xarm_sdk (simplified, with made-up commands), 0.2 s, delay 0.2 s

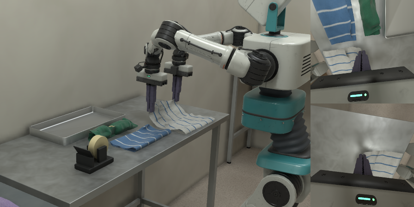R 541 -109 893, 3 3 -100, -100 2 -3, 3. L 545 99 891, 2 -3 -100, 100 -2 3, 3. Base. Camera -444 1627 1446, 51 -81 -28, -84 -54 3
right.set_servo_cartesian([541.4, -109.3, 892.9, -178.6, 1.8, -90.9])
right.set_gripper_position(17)
left.set_servo_cartesian([544.9, 99.1, 891.4, 178.5, 1.9, 88.7])
left.set_gripper_position(17)
base.move(0.0, 0.0, 0.0)

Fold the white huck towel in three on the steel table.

right.set_servo_cartesian([507.9, -109.0, 912.8, -177.5, 1.8, -90.9])
right.set_gripper_position(1)
left.set_servo_cartesian([511.1, 99.4, 911.4, 177.5, 1.9, 88.7])
left.set_gripper_position(12)
base.move(0.1, 0.0, 0.0)
